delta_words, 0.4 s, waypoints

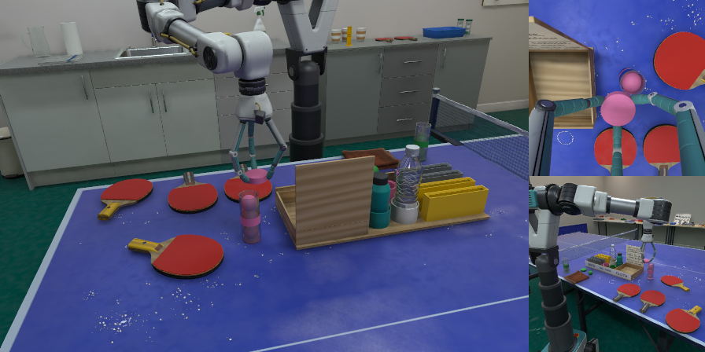R -35 416 858, 0 100 0, -95 0 31, 48, tips 0 -28 197, 27 17 199, -27 16 199. Base. Camera 576, -2 44 90, 100 4 0

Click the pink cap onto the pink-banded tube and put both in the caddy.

R left 23 down 7 near 33 tipaway 0 close 15t500535488i450471476m550472476 B500500500
